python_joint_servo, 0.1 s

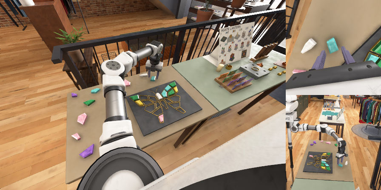R joints 4 97 103 60 77 83 -21, 792 -358 40, 0 0 -100, -66 -75 0, 51. Torso joints 626. Base. Camera 241 -31 574, 59 -26 -76, -40 -92 0
arm.servo_j([0.065, 1.693, 1.795, 1.048, 1.350, 1.443, -0.360])
arm.gripper.move(0.051)
torso.move(0.626)
base.move(0.000, 0.000, 0.000)

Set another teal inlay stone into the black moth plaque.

arm.servo_j([0.059, 1.674, 1.805, 1.060, 1.363, 1.423, -0.358])
